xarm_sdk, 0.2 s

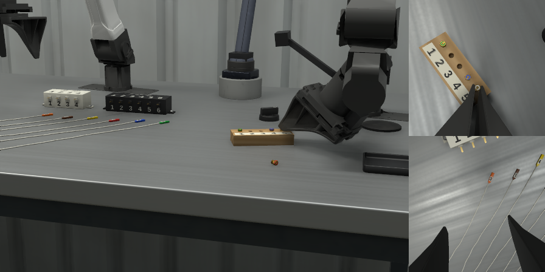R 398 -297 127, 3 2 -100, -5 100 2, 75. L 346 219 32, -17 -57 -80, -96 29 0, 7. Camera 1265 497 261, -88 -41 -26, -42 91 1
right.set_servo_cartesian([397.7, -297.2, 127.1, 178.9, 1.8, -177.4])
right.set_gripper_position(850)
left.set_servo_cartesian([345.8, 218.9, 31.9, 179.7, -36.6, -106.5])
left.set_gripper_position(79)

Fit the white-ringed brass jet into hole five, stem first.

right.set_servo_cartesian([397.8, -297.1, 127.2, 178.9, 1.8, -177.4])
left.set_servo_cartesian([345.6, 218.4, 31.9, 179.6, -36.8, -106.4])
left.set_gripper_position(249)
